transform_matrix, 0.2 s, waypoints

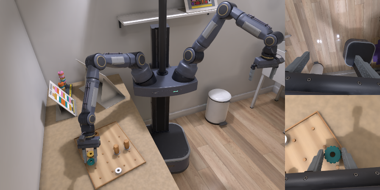R 625 -491 848, 50 -2 -87, -4 -100 0, 43. L 388 498 1120, 0 0 -100, 0 -100 0, 110. Base. Camera 1331 -228 1730, -82 4 -57, 8 100 -5
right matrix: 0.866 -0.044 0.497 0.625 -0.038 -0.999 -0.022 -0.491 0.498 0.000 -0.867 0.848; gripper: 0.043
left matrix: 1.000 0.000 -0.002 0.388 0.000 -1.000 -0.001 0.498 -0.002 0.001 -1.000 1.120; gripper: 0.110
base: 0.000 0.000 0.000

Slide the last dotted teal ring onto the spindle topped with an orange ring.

right matrix: 0.865 -0.033 0.500 0.593 -0.030 -0.999 -0.014 -0.505 0.500 -0.003 -0.866 0.866; gripper: 0.033
left matrix: 1.000 0.000 -0.001 0.388 0.000 -1.000 -0.001 0.498 -0.001 0.001 -1.000 1.120
base: 0.000 0.000 0.001
